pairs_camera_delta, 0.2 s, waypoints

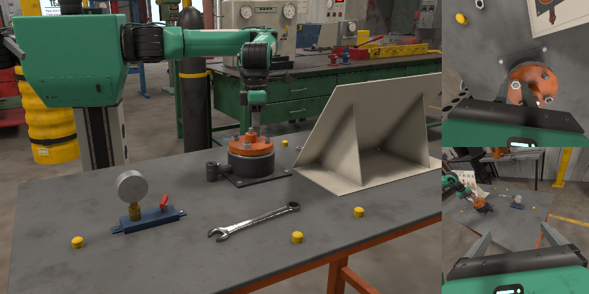R -540 -215 882, 76 62 -20, -50 35 -79, 110. L 99 -47 1045, 2 94 34, 0 34 -94, 27. Base. Camera 426, -2 -94 -35

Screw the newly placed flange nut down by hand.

R: position x=+0 y=+0 z=+0 rotation rx=-0.1 ry=+0.0 rz=-0.1 | L: position x=+0 y=+0 z=+0 rotation rx=-0.9 ry=-30.4 rz=-10.9 grip=-14 | base forward=+0 left=+0 turn_left=+0.0
